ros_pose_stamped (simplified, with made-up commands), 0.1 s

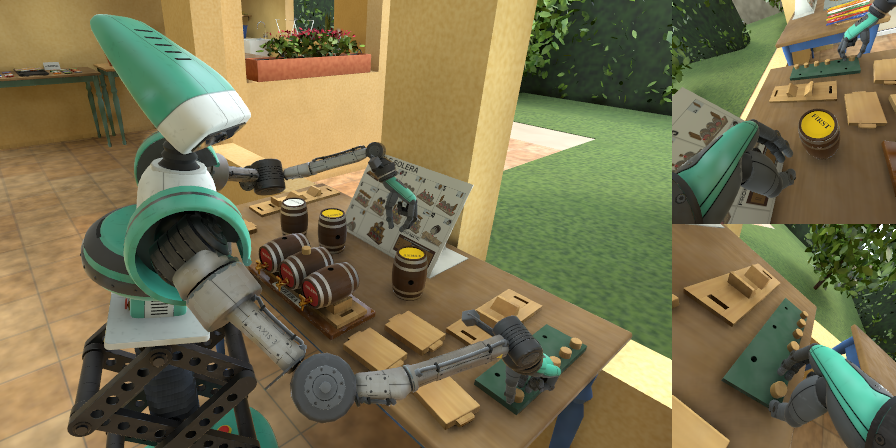R 636 -406 35, -1 0 -100, 95 31 -1, 38, tips 15 21 125, 24 73 126, 7 73 125, -10 40 66, -21 39 59. L 623 110 162, -23 -15 -96, -79 61 9, 16, tips 15 -31 124, 24 -62 125, 6 -62 125, -10 -40 66, -21 -39 60. Base. Camera 60 -865 712, 32 84 -44, 94 -35 2
right_pose: {position: {x: 0.6358, y: -0.4063, z: 0.0346}, orientation: {x: -0.589, y: -0.808, z: 0.001, w: 0.003}}
right_gripper: {position: 0.0376}
right_thumb: {thumb_x: 0.0152, thumb_y: 0.0208, thumb_z: 0.1246}
right_index: {index_x: 0.0235, index_y: 0.0734, index_z: 0.1255}
right_middle: {middle_x: 0.0066, middle_y: 0.0734, middle_z: 0.1253}
right_ring: {ring_x: -0.0098, ring_y: 0.0405, ring_z: 0.0661}
right_little: {little_x: -0.0214, little_y: 0.0389, little_z: 0.0595}
left_pose: {position: {x: 0.6234, y: 0.1098, z: 0.1618}, orientation: {x: 0.441, y: -0.887, z: 0.018, w: 0.137}}
left_gripper: {position: 0.0158}
left_thumb: {thumb_x: 0.0147, thumb_y: -0.0315, thumb_z: 0.1241}
left_index: {index_x: 0.0239, index_y: -0.0621, index_z: 0.1255}
left_middle: {middle_x: 0.0063, middle_y: -0.0624, middle_z: 0.1251}
left_ring: {ring_x: -0.0097, ring_y: -0.0398, ring_z: 0.0660}
left_little: {little_x: -0.0213, little_y: -0.0386, little_z: 0.0596}
base: {forward: 0.0000, left: 0.0000, turn_left: 0.000}

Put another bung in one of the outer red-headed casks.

right_pose: {position: {x: 0.6361, y: -0.4067, z: 0.0319}, orientation: {x: -0.589, y: -0.808, z: 0.001, w: 0.003}}
right_gripper: {position: 0.0378}
right_thumb: {thumb_x: 0.0153, thumb_y: 0.0205, thumb_z: 0.1246}
right_middle: {middle_x: 0.0058, middle_y: 0.0733, middle_z: 0.1252}
right_ring: {ring_x: -0.0098, ring_y: 0.0406, ring_z: 0.0661}
right_little: {little_x: -0.0212, little_y: 0.0389, little_z: 0.0595}
left_pose: {position: {x: 0.6233, y: 0.1100, z: 0.1618}, orientation: {x: 0.441, y: -0.887, z: 0.018, w: 0.137}}
left_gripper: {position: 0.0156}
left_thumb: {thumb_x: 0.0148, thumb_y: -0.0312, thumb_z: 0.1242}
left_index: {index_x: 0.0233, index_y: -0.0619, index_z: 0.1251}
left_middle: {middle_x: 0.0062, middle_y: -0.0627, middle_z: 0.1255}
left_ring: {ring_x: -0.0098, ring_y: -0.0400, ring_z: 0.0660}
left_little: {little_x: -0.0211, little_y: -0.0388, little_z: 0.0596}
